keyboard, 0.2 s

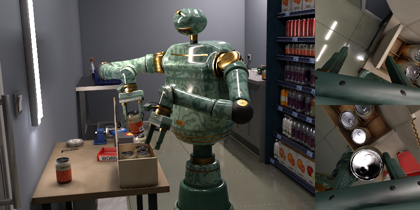R -124 372 1765, 10 97 -20, -96 15 24, 64. L -36 420 1464, -36 92 -17, -43 0 90, 81. Base. Camera 1417, -1 18 98, 100 4 0

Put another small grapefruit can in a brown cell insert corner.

R> d13 s47 e4 j1 x10
